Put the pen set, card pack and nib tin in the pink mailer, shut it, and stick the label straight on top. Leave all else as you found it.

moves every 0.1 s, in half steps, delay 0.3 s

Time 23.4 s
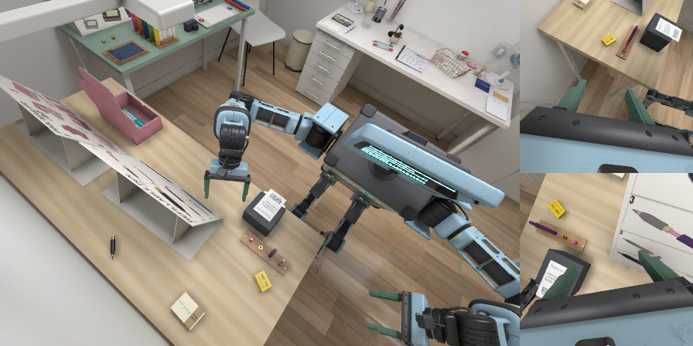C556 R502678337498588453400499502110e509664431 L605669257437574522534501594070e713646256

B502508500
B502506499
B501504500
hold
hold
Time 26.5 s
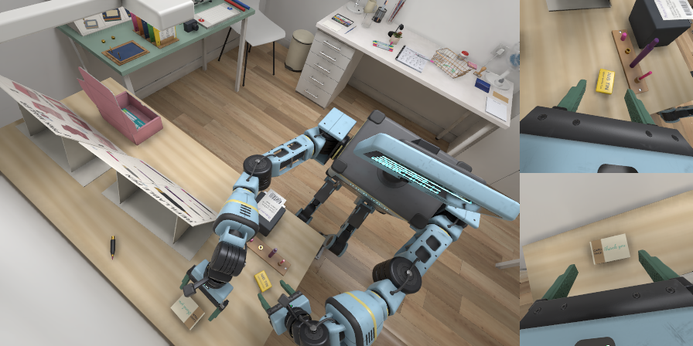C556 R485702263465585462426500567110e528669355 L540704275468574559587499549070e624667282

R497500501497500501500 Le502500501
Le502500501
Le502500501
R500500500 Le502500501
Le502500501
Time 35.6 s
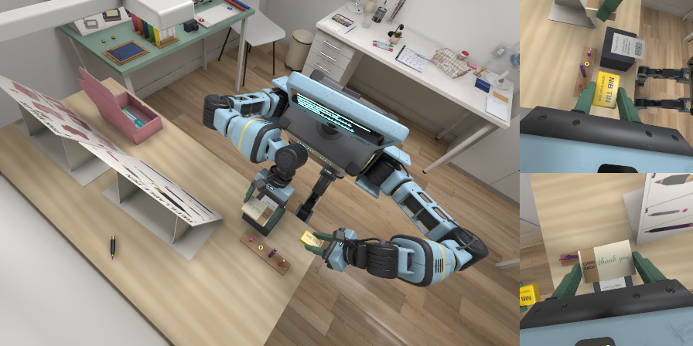C556 R522672331473590465421500561088e484643403 L565675309449576539561500579039e667647301

B496461501
B496460501
B495460501
B495460501
B495460501
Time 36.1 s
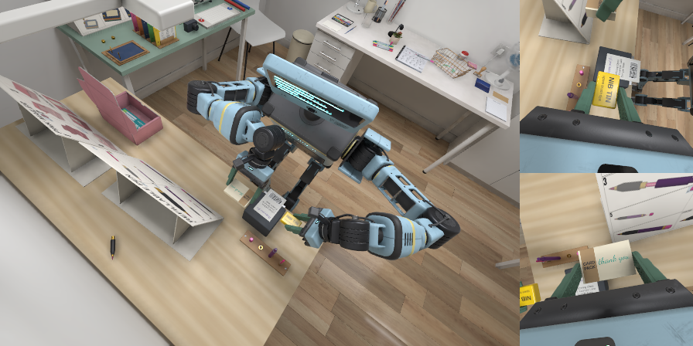C556 R509672345473590465421500561088e469643417 L552675323448576539561500579039e652647316

B495459500
B495459500
B495459501
B495459501
B495459501
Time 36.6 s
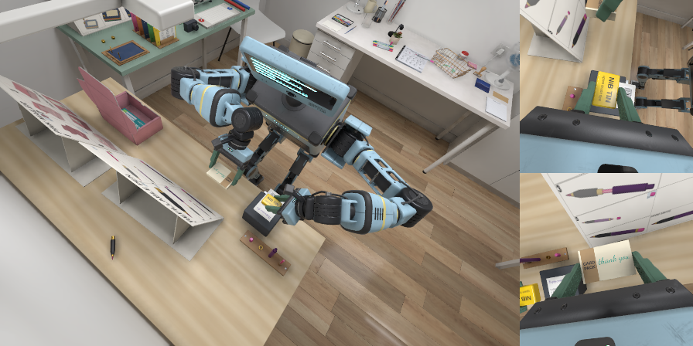C556 R493672360473590465421500561088e453643433 L536675338448576539561500579039e636647332

B495460501
B495460501
B495459500
B495459500
B495460501
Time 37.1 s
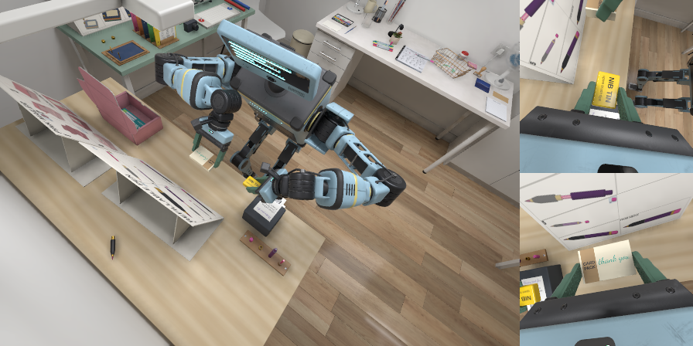C556 R476672377473590465420500560088e437643448 L519675355448576539560500580039e621647348

B496461501
B496461501
B495461500
B495461500
B495463501
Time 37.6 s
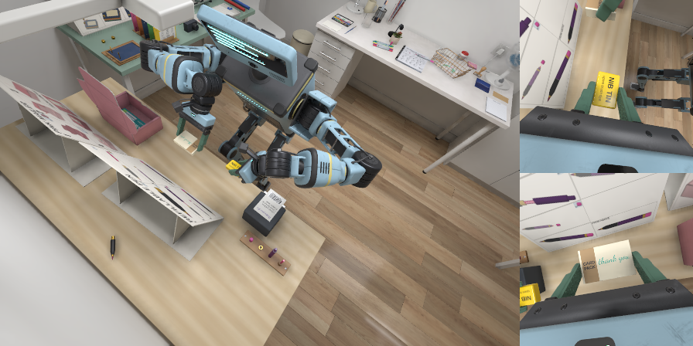C556 R462672390473590465420500560088e421643463 L505675369448576539560500580039e605647363

B496463501
B496464501
B496465501
B496465500
B496466500
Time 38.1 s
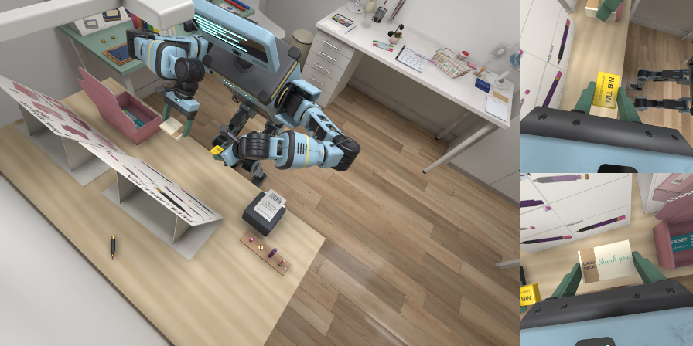C556 R447672405473590465420500560088e406643477 L490675383448576539560500580039e590647378

B496467501
B496468501
B496469500
B496470500
B496472501
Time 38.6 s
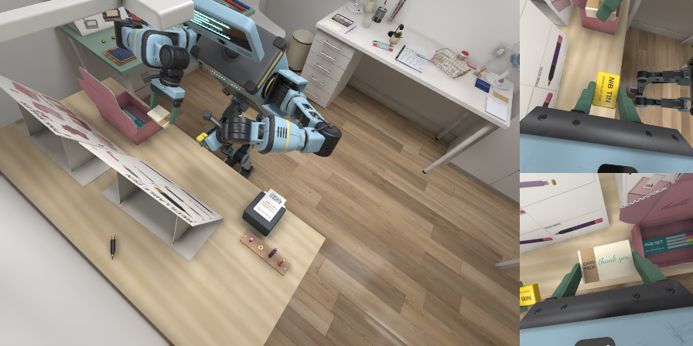C556 R433672418474590465420500560088e393643489 L476675396448576538560500580039e577647391

B497473501
B497473500
B497474500
B497476500
B497478501
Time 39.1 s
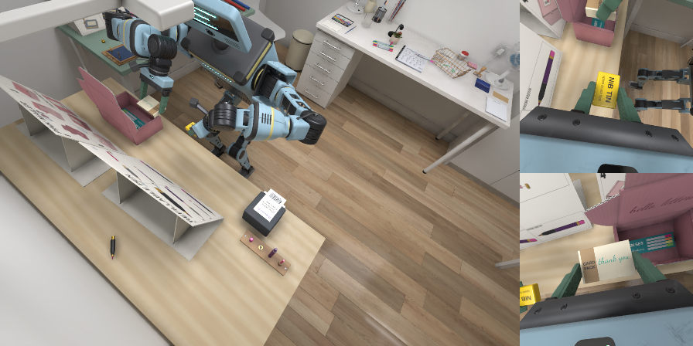C556 R421672429473590465420500560088e382643500 L464675408448576538560500580039e566647402

B497478501
B498479500
B498481500
B498483500
B498485501
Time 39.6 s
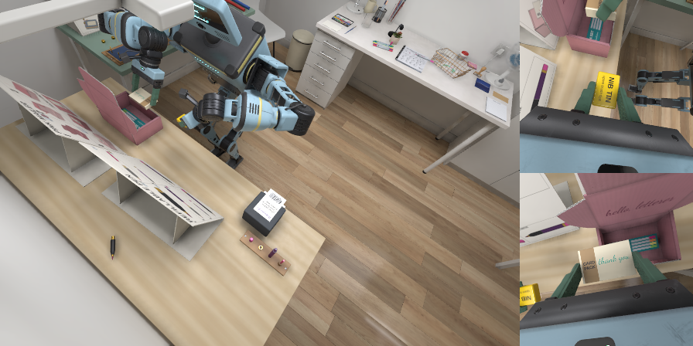C556 R412672438474590465420500560088e373643508 L455675417448576538560500580039e557647410

B498486500
B498487500
B499488500
B499490500
B499492500
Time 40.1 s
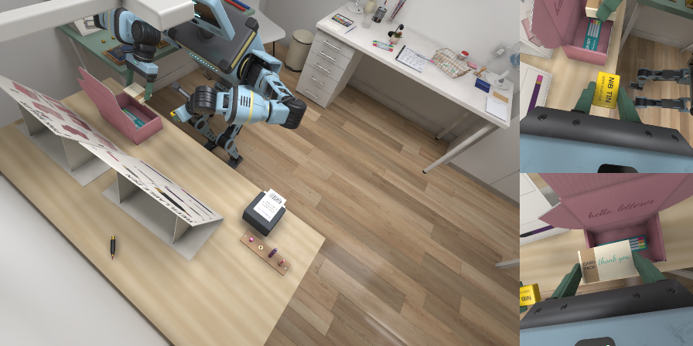C556 R407672443474590465420500560088e367643514 L450675422448576538560500580039e551647416

B499493500
B499494501
B500496500
hold
hold
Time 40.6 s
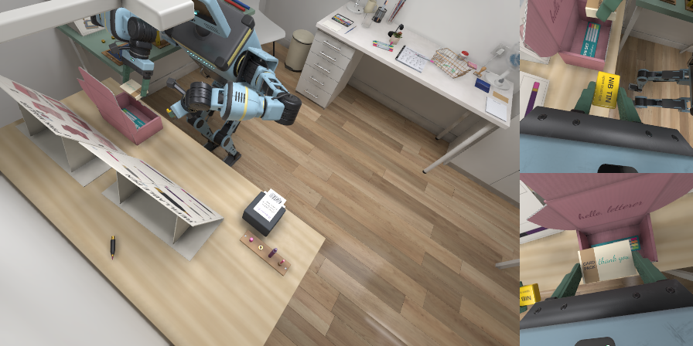C556 R403672447474590464420500560088e363643517 L446675426448576538559500580039e548647419

hold
hold
hold
hold
R498502499
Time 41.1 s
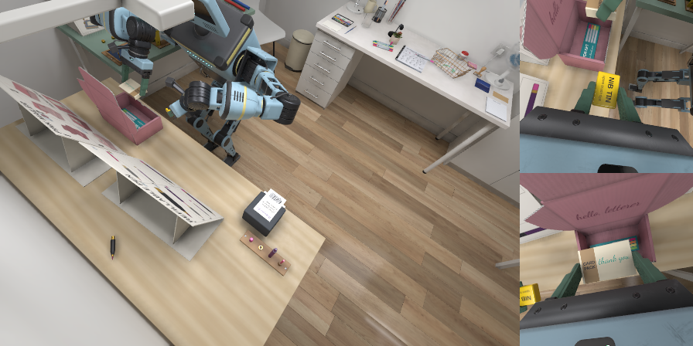C556 R402672447474590465420500560088e363643517 L445675426448576538560500580039e548647420

R492514498
R483532493
R472554489500502500500
R464572487
R463584484
R467590482
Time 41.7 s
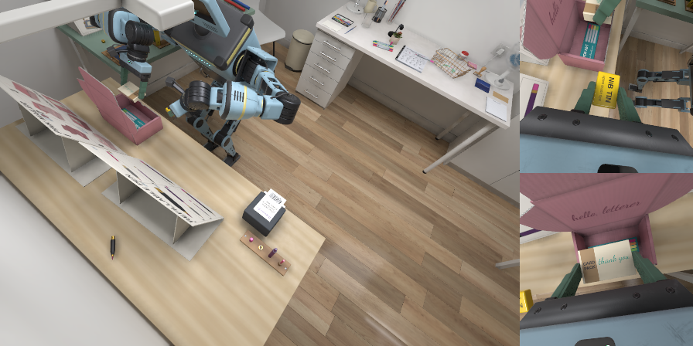C556 R399679445473590465420500560088e361647518 L445675426448576538559500580039e548647420

R478586486
R489578491
R497562496
R500548500
R500536500e501510498
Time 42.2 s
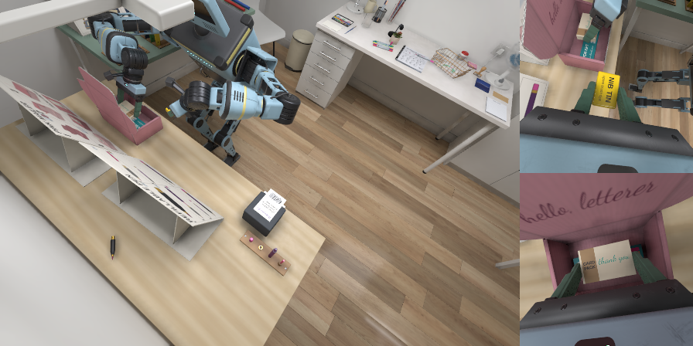C556 R391701441473590465420500560088e357660519 L445675426448576538559500580039e548647420

R500528500500502500513e501506498
R502514501
R502506501
hold
hold
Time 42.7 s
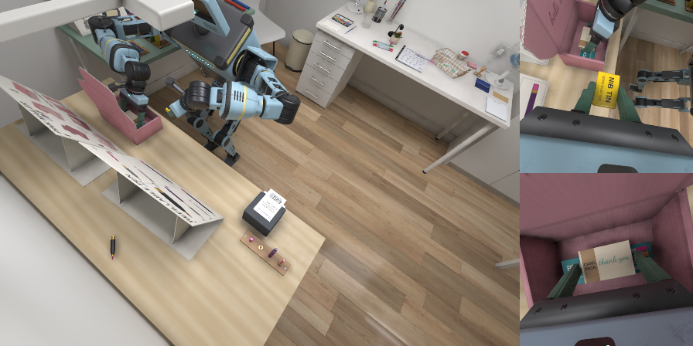C556 R391711441473590465421500561101e357664519 L445675426448576538559500580039e548648420

hold
R500482500
R500462500
R501438503
R500420504502496501500
R493408512506484501500
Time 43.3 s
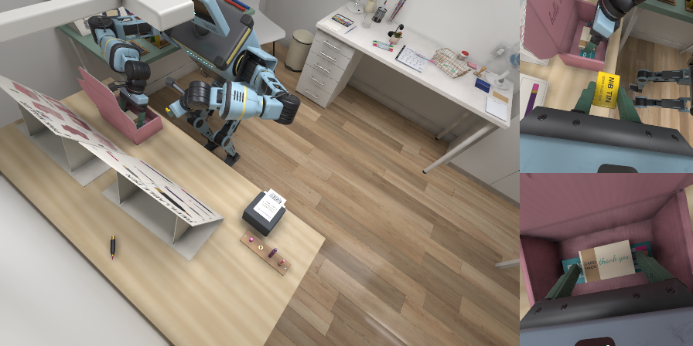C556 R391707441473590465421500561101e357662519 L445675426448576538560500580039e548647420

R483408523511470504500 L497500501
R471410527513460505500 L488504505
R461416529513454505500 L476508510
R454422529511450504500 L458512514
R449428527510448503460 L444516519
